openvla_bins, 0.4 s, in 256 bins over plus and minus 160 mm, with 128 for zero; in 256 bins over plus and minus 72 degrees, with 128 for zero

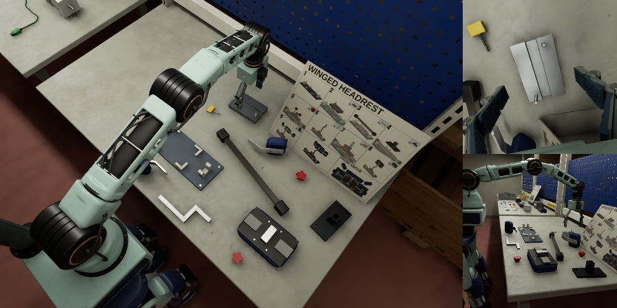R 67 -217 1101, -1 44 90, 61 -71 35, 113. Base. Camera 1830, 0 -44 -90

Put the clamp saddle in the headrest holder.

126 145 164 128 128 128 208 128 128 128
